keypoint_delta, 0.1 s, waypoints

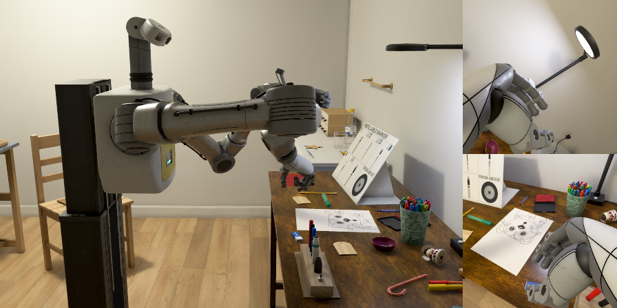R 187 427 1375, -20 83 52, 98 17 11, 34, tips 14 26 134, 26 76 135, 7 76 135, -11 44 71. L 295 176 1557, 14 2 -99, -99 -10 -14, 32, tips 15 -27 134, 25 -75 136, 6 -74 135, -11 -75 131. Base. Camera 622, 0 23 97, 100 1 0

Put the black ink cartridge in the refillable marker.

R499511491517529449508520456t500500500i500500500m501500500r500500500 L500500500496500498504501500t500500500i500499501m500500499r500500500 B500499500
